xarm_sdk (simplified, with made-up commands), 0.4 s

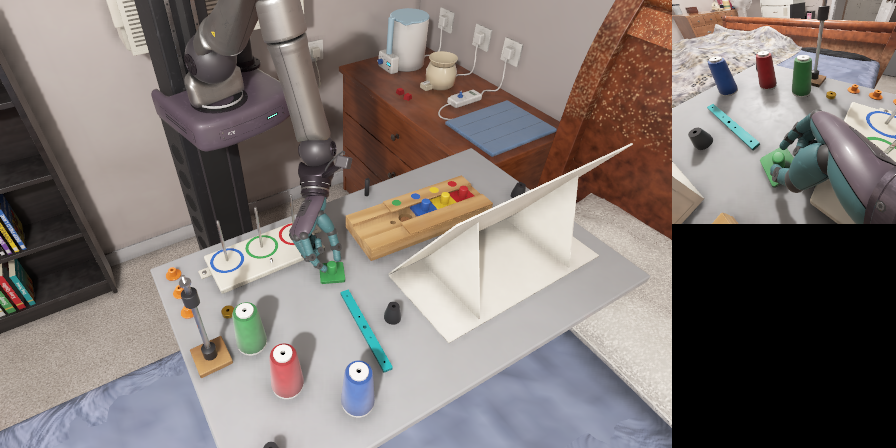R 544 -64 36, 62 5 -78, 9 -100 0, 13, tips 15 26 124, 15 66 125, 7 43 74, -10 40 66, -21 39 59. Base. Camera 1052 -483 754, -55 48 -68, 66 75 -1
arm.set_servo_cartesian([544.3, -63.6, 36.5, 179.7, -38.6, 5.1])
arm.set_gripper_position(119)
arm.move_thumb(14.9, 26.3, 124.1)
arm.move_index(15.2, 66.2, 125.0)
arm.move_middle(6.5, 43.2, 73.6)
arm.move_ring(-9.9, 40.3, 65.8)
arm.move_little(-21.3, 39.0, 59.3)
base.move(0.0, 0.0, 0.0)

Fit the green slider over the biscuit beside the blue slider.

arm.set_servo_cartesian([547.3, -62.9, 29.2, 179.7, -39.1, 5.2])
arm.set_gripper_position(38)
arm.move_thumb(14.9, 32.7, 124.6)
arm.move_index(15.4, 59.1, 125.6)
arm.move_middle(6.5, 43.3, 74.7)
arm.move_ring(-9.9, 40.3, 66.8)
arm.move_little(-21.0, 38.8, 60.0)
base.move(0.0, 0.1, 0.0)
